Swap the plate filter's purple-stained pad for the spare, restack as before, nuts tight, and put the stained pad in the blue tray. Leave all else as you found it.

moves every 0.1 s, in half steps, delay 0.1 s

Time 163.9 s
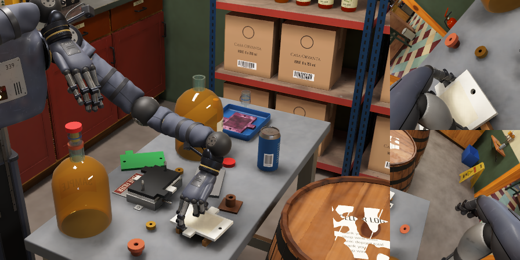C528 R436629540500600500568500427096t515488623i521606624m504606625r487607622l472604602e355599510 L500733562506600493565502576093t515508624i524399625m506400626r490460562l479461556e462686636

L491460511498476498500r500500497l500500498
L485464515500466500500t500492502i500504501r500499498l500500498
L477470521500462500500
L474474528500462500500
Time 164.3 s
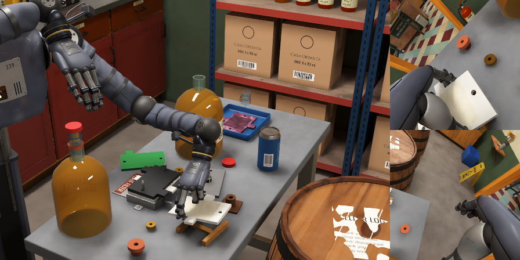C528 R436629540500600500568500427096t515488623i521606624m504606625r487607622l472604602e355599510 L497725565509599493548502588094t514508624i524399626m506400625r491459559l479460553e460690646

L472476530500462500500r499499499l500499499
L470478532500460500500
L468480532500460502500
L468480534500460502500
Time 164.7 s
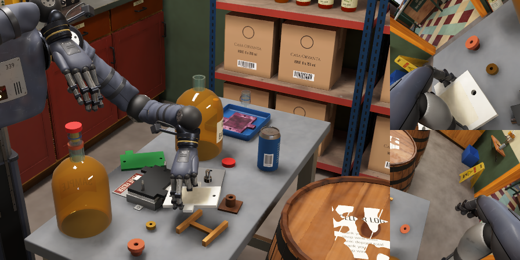C528 R435629540500600500568500427096t515488623i521606624m504606625r487607622l472604602e355599510 L492721571511599495525502597094t514508624i524399626m506400625r490458558l479459553e455695659

L466482536500462500500
L466484538500462500500
L466484538500462500500
L464484538500460502500e462518528
